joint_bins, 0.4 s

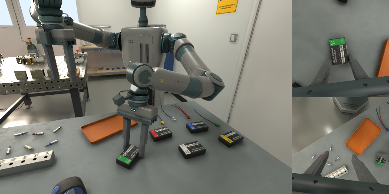R joints 106 17 -90 73 -77 98 -122, 684 -67 232, 0 0 -100, 0 100 0, 76. L joints 65 32 -56 87 61 -100 36, 719 233 18, 17 -2 -99, -14 -99 0, 52. Torso joints 669. Camera 1085 414 395, -86 -32 -40, -36 93 1

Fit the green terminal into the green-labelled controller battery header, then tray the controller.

114 112 134 102 140 122 135 151 137 129 128 147 132 113 140 84 128
